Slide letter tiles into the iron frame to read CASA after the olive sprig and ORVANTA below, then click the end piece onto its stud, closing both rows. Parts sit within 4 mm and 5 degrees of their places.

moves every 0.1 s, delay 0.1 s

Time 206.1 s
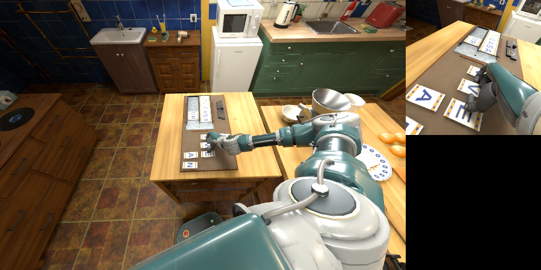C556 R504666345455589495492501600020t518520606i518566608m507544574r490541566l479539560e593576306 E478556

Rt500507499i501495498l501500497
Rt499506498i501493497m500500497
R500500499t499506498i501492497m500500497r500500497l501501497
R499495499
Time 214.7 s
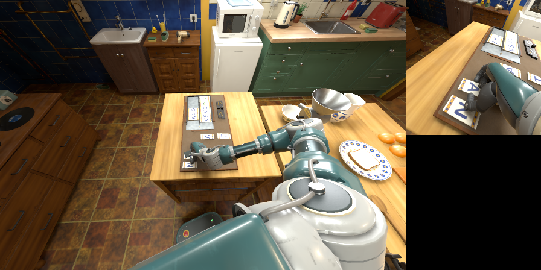C556 R482666329455589494490502599019t518521606i517567608m506544574r490540566l478539559e581588310 E478556

R500500499t498504499i500496498m501500497r500500497l501500497
R500496499t499506499i501494498
R500489502t499506498i501493497m500500497r500500497e503491503
R500480506500500502500i501492497m500500497r500500497l501500498
R500480518500500504500t500503498i501494498m500500497l501501498
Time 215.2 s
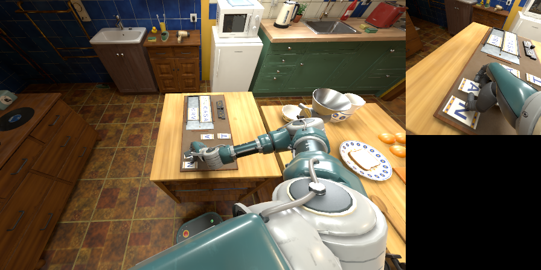C556 R482664329455589494490501599018t518523607i517568608m507544571r490540563l479539557e581587311 E478556

R500488535500501508500t499502498i501495498m500500497r500500497l500500498
R501495548499502509500m500500497l500501498
R501498551499502506500i501494498m500500497r500501498e497491507
R501499552t500503499e489490513
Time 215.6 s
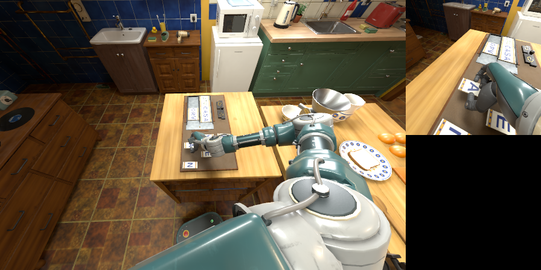C556 R482659343446584494491502600018t518523607i517568608m506544567r490540560l479540554e583582311 E478556

R500500551501501497500t500504498i501493497m500501498r500501498l500501499e483489517
R500501547501502494500t500505498i501492497m500501498l500501498e479490518
R500502541501502492500m500501498r499501498e478490517
R501503531501501493500t500506497i502491496e480492514
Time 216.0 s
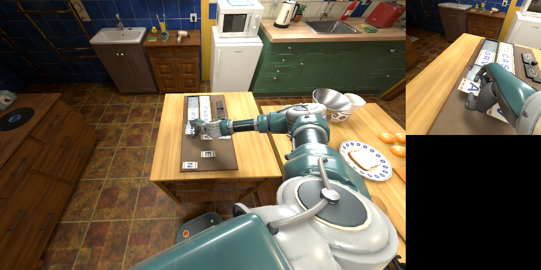C556 R482659365448585495493502600019t518523607i517568608m506545565r490541558l479541552e577578318 E478556

R500504519501501495500m500500499r499501499
R500503508t499505497i501492497r500501499
R500501501i500493498
R500500499t499502498i500495498
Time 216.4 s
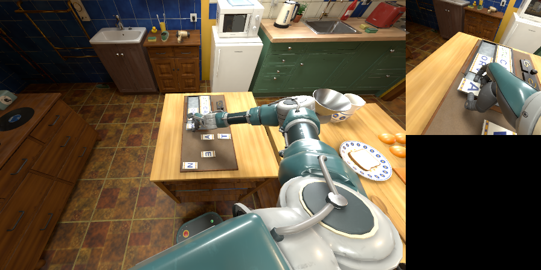C556 R483661375454589496495501600019t518523607i518568608m506545563r490542557l479541551e571576322 E478556

Rm500500501r500500501l500500501
Rm500499502
R500502499
R500506500500501499500
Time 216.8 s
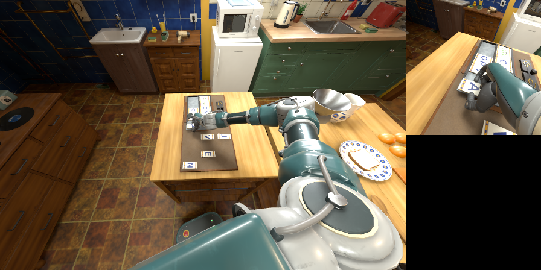C556 R483662376454589497495501600018t518523607i517568609m506545564r490542557l478541552e570576322 E478556

R499509500
R499509500
R499507499
hold
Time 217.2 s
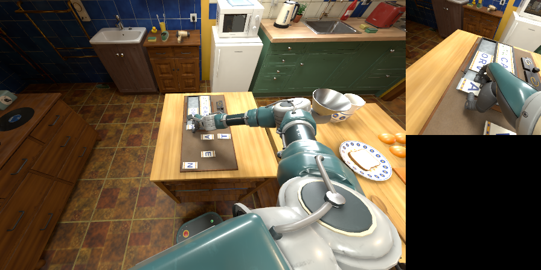C556 R483665376455589497496501600018t518523607i517568608m506544565r490542558l478541552e569578322 E478556

Rt500503499i501494498m500500501r500500501
Ri501493498m500501500r500500499
Rt499505498m500501499l500500499
R500502499t499502499i500496499m500500499r500500499
R500502500t500500499i500500501m500499500r500500501l500500501
R500502501t500499500i500501500r500500501l500500501
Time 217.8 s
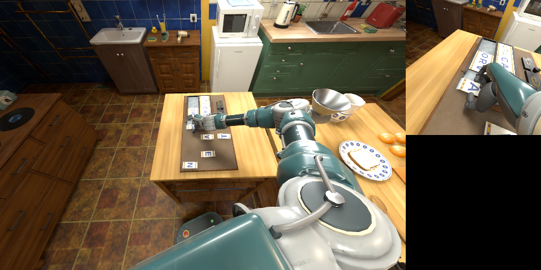C556 R482665377455589497496501600019t518523607i517568608m506545564r490542557l478541552e569579322 E478556

R500502502t500498500i500502500
R500500501501500500500t499497500i499503500
R500499500503500500500t499497500i499504500
R500498499505500500500t497495500i499506500m500500504r500500502l500500502
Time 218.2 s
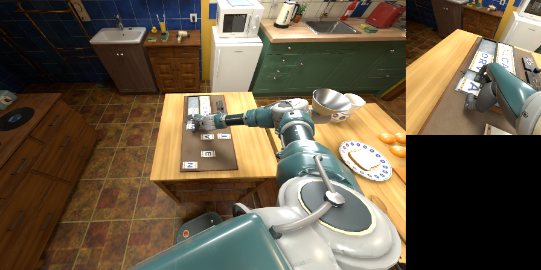C556 R483666377455589497496501600021t518520607i517570608m506544565r490542558l478541553e568579322 E478556

R500498499506500500500t498497500m500500506l500500503
R499498499507500500500m500500506r500497504l501498505
R499498500507500500500m500500505r500498504l501499503
R499499502507499500500
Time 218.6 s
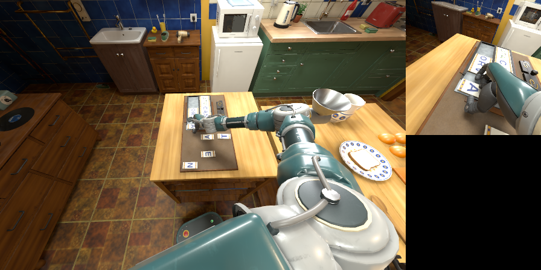C556 R483665378455589505495493600028t516517607i516575608m506544570r490542560l478541556e570582320 E478556

R499499507507499501500m500500502r500500502l500500502
R499500514505500501500t499501500m500500501r500500502
R499500522m500500501r500500502
R499501528r500500502e484496509
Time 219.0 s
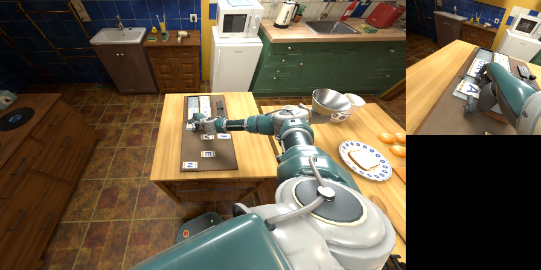C556 R482665382454588512495484599028t517516607i516576608m506544573r490540564l478540558e569585319 E478556

R498501530l501499501e482495510
R499501525
R499501518t498501499
R500498510
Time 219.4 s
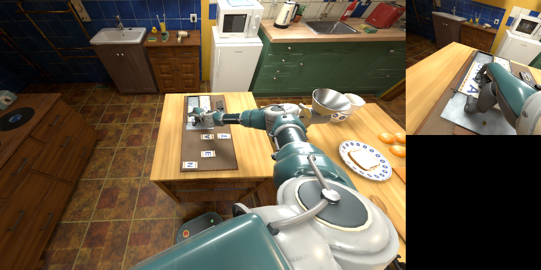C556 R482665393454588512495484599028t517517607i516576608m506544574r490540566l479539560e563583322 E478556

R500494502t497501499
R500488491500500500500
R500484478499500502500
R499486466498500504500t501500500
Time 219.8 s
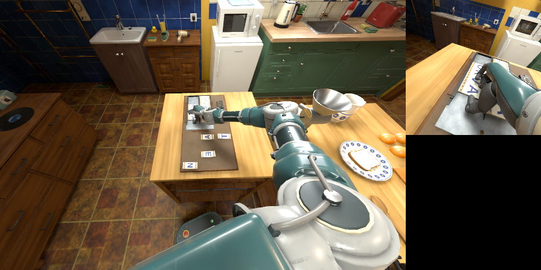C556 R482663395454588512495484599027t515518606i516576608m506544574r490540566l479539560e564581322 E478556

R499492456498500505500
R499496451497499505500e524504486
R499499449497499506500e522503486
R498499449497500505500
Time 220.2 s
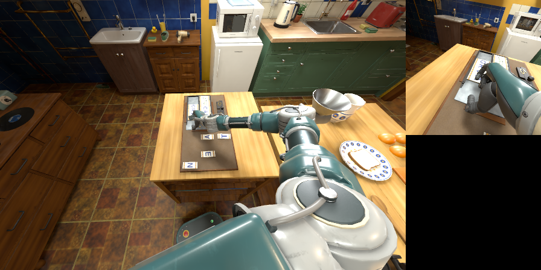C556 R482659380449586510496486599027t516518606i516576608m506544574r490540566l479539560e574582317 E478556

R498500448496500503500
R498500448496500502500
R499501449497500500500
R498501449497501498500e507503493
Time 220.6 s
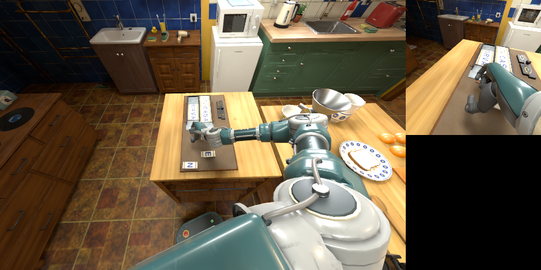C556 R482658358444583505497491600027t516518606i516576608m506544574r490540566l479539560e582584311 E478556

R498501449497501497500e503503496
R498502449496500496500
R499503449496500494500
R499502453497501494500
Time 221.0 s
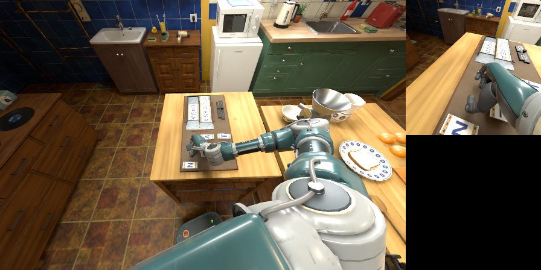C556 R481659333448585502498497600027t516518606i516576608m506544574r490540566l479539560e583587309 E478556

R498503459498501495500e494511498
R498505470498500496500
R499507483
R500506492
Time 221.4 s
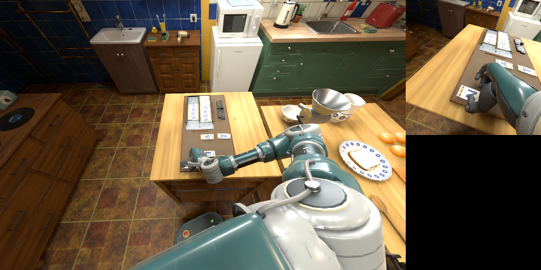C556 R481660317454589499499500600027t516518606i516576608m506544574r490540566l479539560e581592308 E478556

R500503497500500499500
hold
hold
hold
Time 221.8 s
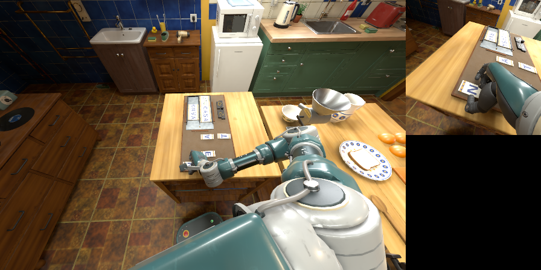C556 R482662314455589499499501600027t516518606i516576608m506544574r490540566l479539560e580593307 E478556

hold
R499502499
R499506499500500501500
R499509499
R500511499
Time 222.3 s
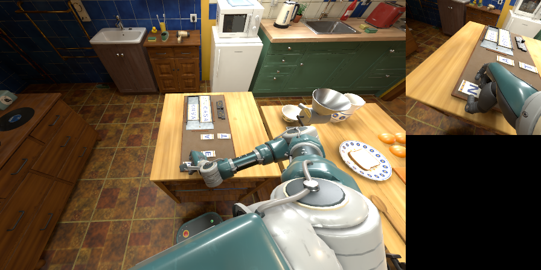C556 R481663315455589499499501600027t516518606i516576608m506544574r490540566l479539560e580594307 E478556

R500510498
R499507498
R499504499
hold
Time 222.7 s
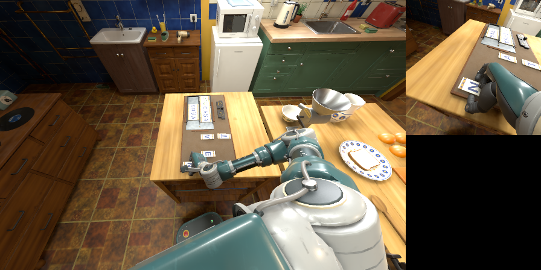C556 R481667315454589499499501600027t516518606i516576608m506544574r490540566l479539560e580596306 E478556

hold
Rt501505500i501495500
hold
hold
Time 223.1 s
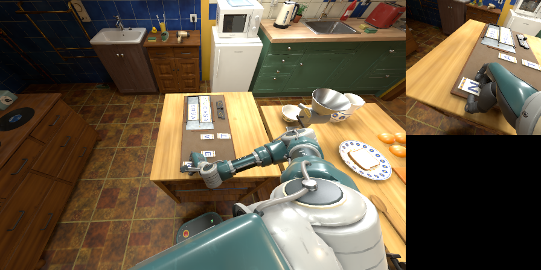C556 R481667315455589499498501600024t517519606i517574608m506544574r490540566l479539560e579596306 E478556

Ri500495500
Ri501495500
Rt500502500i501495500
Rt499499500i500499499
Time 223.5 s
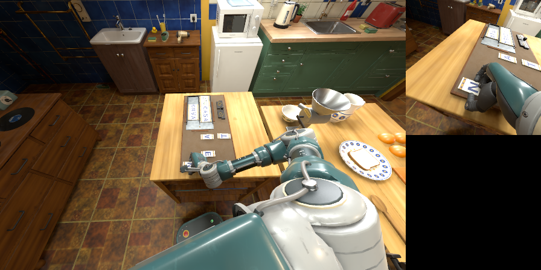C556 R481667315455589499499501600019t517522606i517568608m506544574r490540565l479539560e579596306 E478556

Rt499502499i500497498m500500498r500501498l500501498
Rt500505499i501494497m500500497r500500497l501500497
Rm500500497r500500497
R500500498t500507499i501493498m500500497r500500497l501500497
R499497498i501492498m500500497r500500497
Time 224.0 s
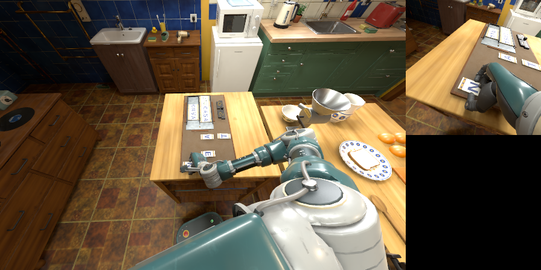C556 R481667315455589499498501600018t518522606i518568607m506544571r490540563l479539557e579596306 E478556

R499490499m500500497r500500497l500500498
R500482499t500504498i501494498m500500497r500500497l500500498
R500481508500500502500t499502498i500496498m500500497l500500498e507485506
R500486525500499504500m500500497r500501498l500501498
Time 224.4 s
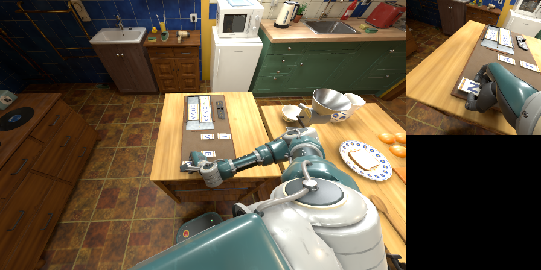C556 R481663315455589498499501600018t517523607i517568608m506544568r490540560l479539555e581594306 E478556

R500491539500499506500m500501498
R501495546500499507500m500501500r499502500l500501500
R502497548500499507500e506484505
R502498548500499505500t500503498i501495498l500501500
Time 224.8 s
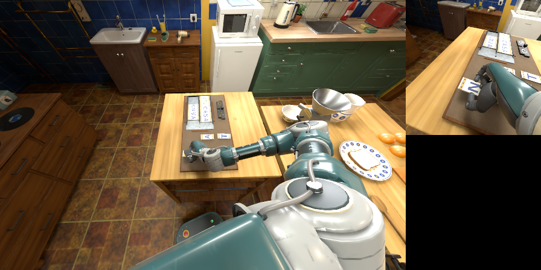C556 R481659330448585497497501600018t517523607i517568608m506544565r490541558l479540553e584587308 E478556

R501499548t500504498i501494498m500500499r500501499l500501499
R501500548500500499500i501493497m500500498r500501498l500501498
R500501548500499497500t500505498i501492497e486489516
R500501547501499494500t500506498i501491497m500500498e481487519
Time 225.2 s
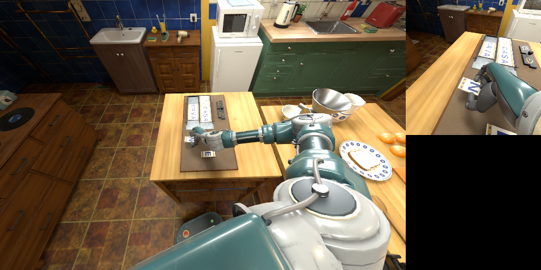C556 R482659349444583497496502600018t517523607i517569608m506545565r490542558l478541553e582583312 E478556

R501501544501500493500r500501499e480488518
R501502537501500493500e481490515
R501502527501500495500
R500503516501500497500
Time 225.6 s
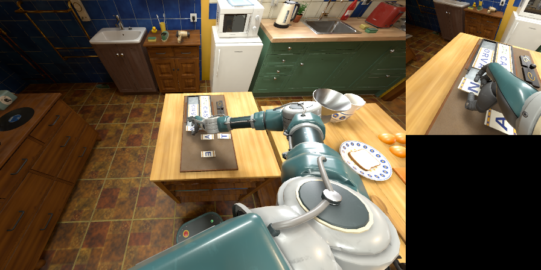C556 R482660370452587496495502600018t517523607i517568608m506545563r490543556l478542551e574578319 E478556

R500503507t500505497i501493497
R500502501500500499500t500502498i501495498
Ri501496498m500500501r500499501
R499499499m500500502l501499501
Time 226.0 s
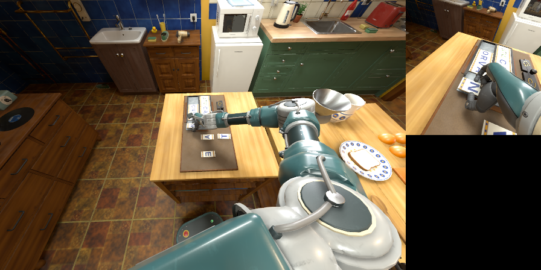C556 R483662375454589497495501600018t517523607i517568608m506545563r490543556l478542551e571577321 E478556

Rr500499502
R499501499t499501499m500500502l501499502
R500503500
R500506500
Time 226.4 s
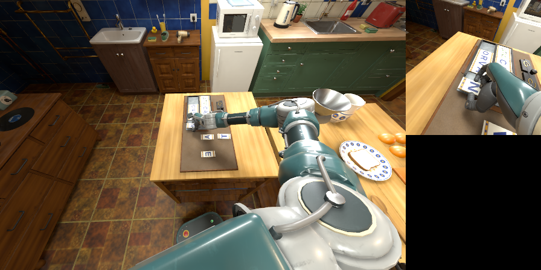C556 R483662376454589497495501600018t518523607i517569608m506545565r490542558l479541552e571577321 E478556

R499508500501500499500
R499509499
R500507499
R500504498
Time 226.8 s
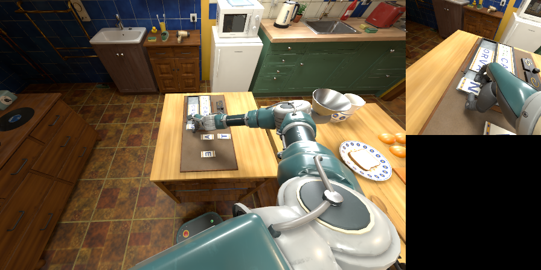C556 R483665376455589497495501600019t517523607i517569608m506545566r490542558l479541553e569580321 E478556

Rt500502499
Rt500503499i501495499
Ri501494498m500500499r500500499l500501499
Rt500504498i501493498m500500498r500501498l500501498
R499501499t500502499i500496499m500500499r500500499l500500499
R499501500t499500500i499500500m500500501r500500501l500499501
R499501501t500499500i500501500
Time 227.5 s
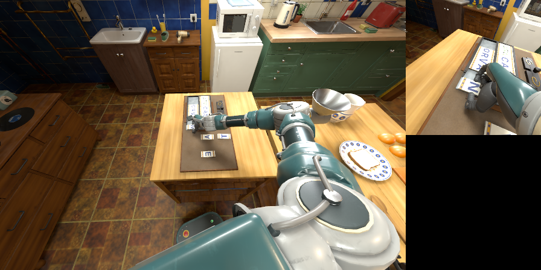C556 R483666376455589497495501600018t517523607i518569608m506545564r490543557l478541552e569580321 E478556

R499501502t499498500i500502500r500500501
R500500502501500500500t499497500i500503500
R500499501503500500500t499497500i500503500
R500499500504500500500t497495500i499505499m500499503r500500502l500500502
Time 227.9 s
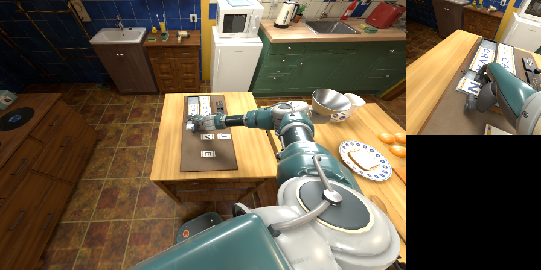C556 R482666377455589497495500600021t517521607i517570608m506545566r490542558l478540553e568580321 E478556

R500498499506500501500m500499505l501498503
R500498499507500501500t497496500i499503500m500500506r500497504l501498503
R500498499507500500500t499497500m500500505r500498504l501499503
R500498502507500500500r500499504
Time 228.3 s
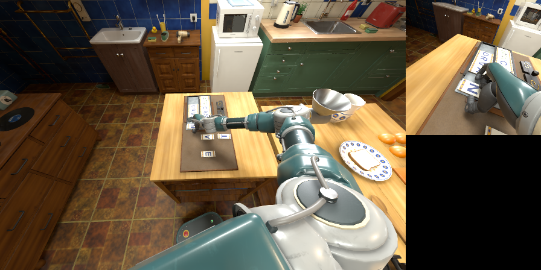C556 R483665378454589503495494600027t516517607i516575607m506544569r490542560l478539555e570583319 E478556

R500498506506500500500m500500502r500501503l500500502
R499499514505500500500m500500501r500500502
R498500522l500500502e488500506
R498500528t500501499e484497509
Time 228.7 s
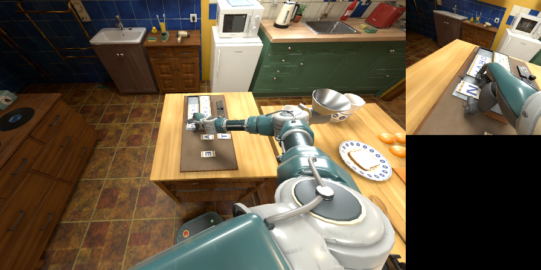C556 R482665382454588511494484599030t516515607i516576608m506544574r490541565l479539558e570586318 E478556

R498501530e482498509
R499501525e484499507
R500500518t499502499e488499505
R500497510t498502499e494499503
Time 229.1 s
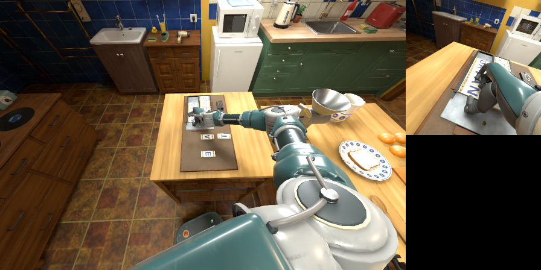C556 R482665392454588512494484599029t517515607i516576608m506544574r490540566l479539560e563584322 E478556

R500493502e501497501
R503487494502496500500e510491501
R508482488503488498500e518483500
R513484485504480497500t501501500e521480499
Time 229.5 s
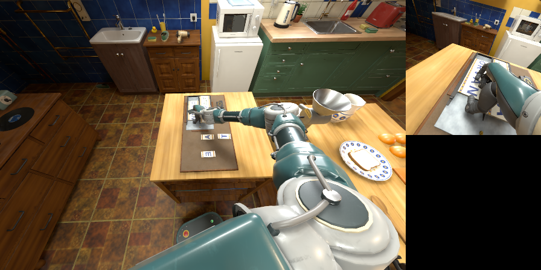C556 R483662395454588512492483598027t515518606i516576608m506544574r490540566l479539560e564582322 E478556

R518490484505474497500
R520495483505470497500t501500500
R521496483506469497500
R521496484506468498500
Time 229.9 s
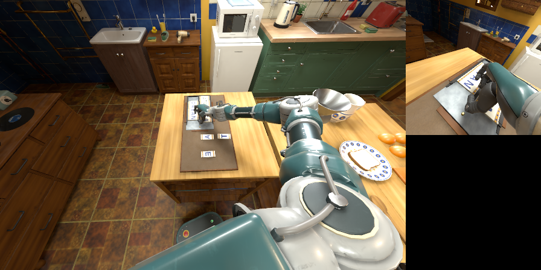C556 R489658389455589503463478590026t516518606i516576608m506544574r490540566l479539560e573574321 E478556

R520496484505468498500
R519496485505468499500
R518498485503468499500
R517499485502467498500
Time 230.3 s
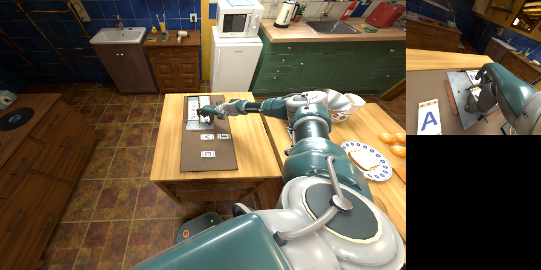C556 R499656382460591489422472556027t516518606i516576608m506544574r490540566l479539560e575571321 E478556

R516498486502467498500
R516499486501467498500
R515500486501467497500
R514500486501467496500
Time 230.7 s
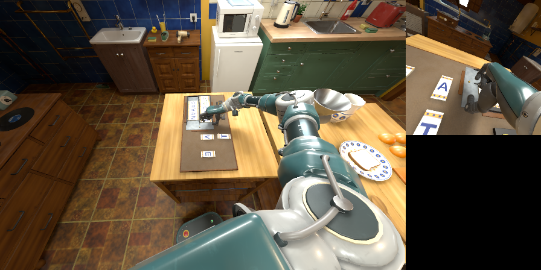C556 R507656375471592475404473512027t516518606i516576608m506544574r490540566l479539560e567573324 E478556

R513500487501467495500
R513501487502468495500
R511501486502469495500
R511500484502469495500e445521497
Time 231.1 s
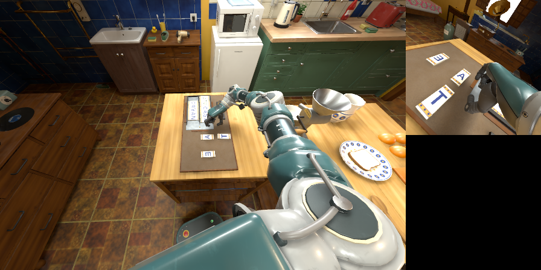C556 R515657370490594468409479465027t516518606i516576608m506544574r490540566l479539560e550578327 E478556

R510500484503468495500
R511501484504467494500
R513501485504467495500
R514500485505468496500
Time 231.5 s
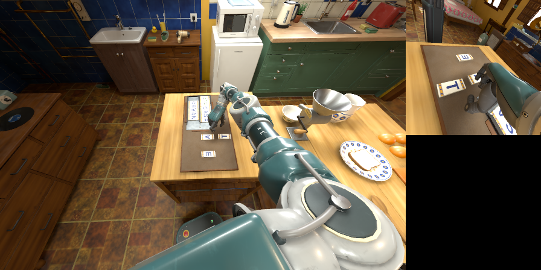C556 R521658367508595471429485431027t516518606i516576608m506544574r490540566l479539560e537580328 E478556

R513500485505468497500
R511501485505469497500
R509502487505473498500
R508503491504479499500e510492500
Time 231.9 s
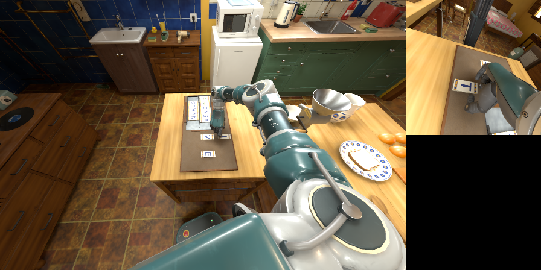C556 R528659361525596489475495403027t516518606i516576608m506544574r490540566l479539560e545569331 E478556

R505505494502487500500e505502499
R502506496501493500500
R500504497
hold
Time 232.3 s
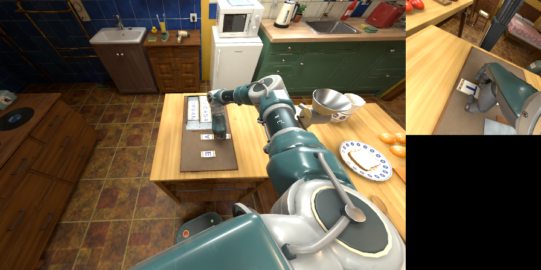C556 R531661360527596498497499400027t516518606i516576608m506544574r490540566l479539560e548566331 E478556

hold
R500502498
R500505498
R500509497
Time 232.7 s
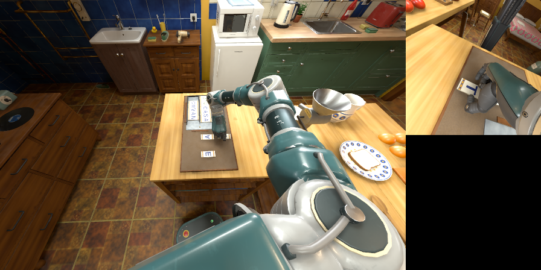C556 R531662359527596499497499400027t516518606i516576608m506544574r490540566l479539560e548567331 E478556

R499511497
R499510497
R499507498500500500500
hold
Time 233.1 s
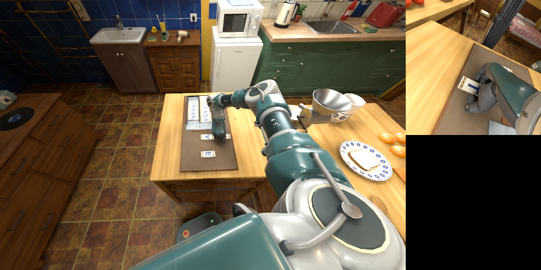C556 R531666359527596498497499400027t516518606i516576608m506544574r490540566l479539560e546570330 E478556

hold
Rt500502500i500497500
Rt500504500i500495500
hold
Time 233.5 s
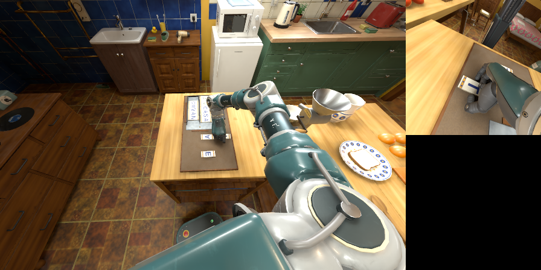C556 R531667359527596499497499400026t517518606i516575607m506544574r490540566l479539560e546571331 E478556

Rt500504500i500495500
Rt500504500i501495500
hold
Rt499499500i500495500
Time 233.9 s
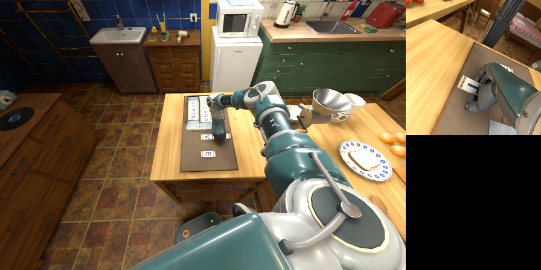C556 R530667359527596499497500400021t517520606i517569607m506544574r490540566l479539560e546571330 E478556

Rt499500500i500499500
Rt499503500i500498499m500500499r500500499l500500499
Rt500506499i501496498m500500497r500500497l501500497
Rt500507499i501495498
